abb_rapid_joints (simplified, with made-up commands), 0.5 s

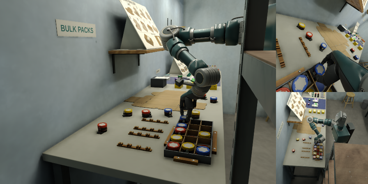R joints 91 24 -129 137 -118 103 13, 322 -130 46, 10 1 -99, 31 -95 2, 23, tips 15 20 124, 15 71 126, 7 45 63, -10 43 56, -22 42 51. Torso joints 696. Base. Camera 427 739 367, 11 -97 -23, -99 -11 -3
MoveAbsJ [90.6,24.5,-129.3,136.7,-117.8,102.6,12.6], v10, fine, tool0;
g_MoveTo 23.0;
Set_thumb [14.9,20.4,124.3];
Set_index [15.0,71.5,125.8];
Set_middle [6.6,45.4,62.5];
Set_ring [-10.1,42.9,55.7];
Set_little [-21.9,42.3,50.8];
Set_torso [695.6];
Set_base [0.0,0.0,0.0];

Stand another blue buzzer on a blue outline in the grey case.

MoveAbsJ [89.9,24.1,-129.7,136.0,-118.6,102.3,12.7], v20, fine, tool0;
g_MoveTo 7.8;
Set_thumb [16.9,27.4,123.3];
Set_index [16.0,64.5,124.8];
Set_middle [6.6,45.0,62.8];
Set_ring [-10.6,42.5,56.1];
Set_little [-21.2,41.5,51.5];
Set_base [0.1,0.0,0.0];
